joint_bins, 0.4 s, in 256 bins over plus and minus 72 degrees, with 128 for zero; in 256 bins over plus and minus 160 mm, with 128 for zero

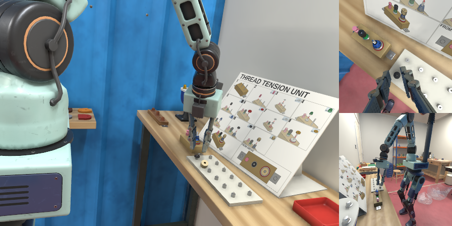R joints -43 37 -21 116 63 23 100, 482 261 63, 21 26 -94, 77 -64 0, 26. Torso joints 423. Base. Camera 84 -463 372, 36 90 -27, 93 -33 12

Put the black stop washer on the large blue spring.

134 132 135 128 136 123 119 48 128 128 128 128
